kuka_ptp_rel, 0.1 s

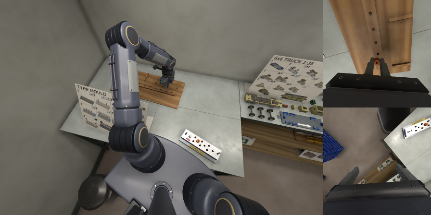R joints -16 -3 -39 97 -21 77 -4, 331 -430 1158, 1 0 -100, 29 96 0, 110. L joints 25 48 13 90 -43 45 -74, 505 324 863, 0 0 -100, 100 1 0, 17. Torso joints 582. Base. Head 35 61. Camera 26 37 1577, 39 27 -88, 57 -82 0

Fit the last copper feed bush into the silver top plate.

L: PTP_REL {A1 -1.47, A2 -2.41, A3 0.33, A4 2.54, A5 0.48, A6 0.53, A7 1.72}
L: GRIP(0.0)
